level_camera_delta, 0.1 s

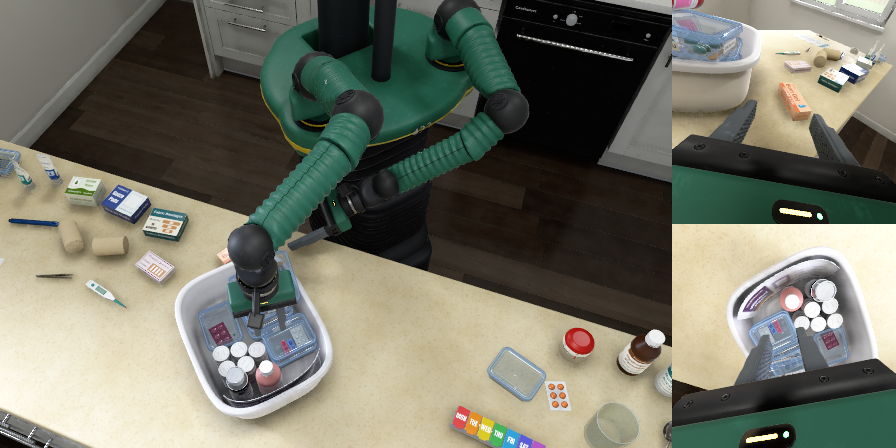R -136 1006 494, 0 100 -1, -97 0 -26, 36. L -123 1151 814, -90 34 -27, -29 0 96, 75. Base. Camera 1223, -1 81 59, 100 1 0

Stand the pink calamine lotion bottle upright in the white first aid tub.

R502493508501500500500 L500500499500500500500 B500500500
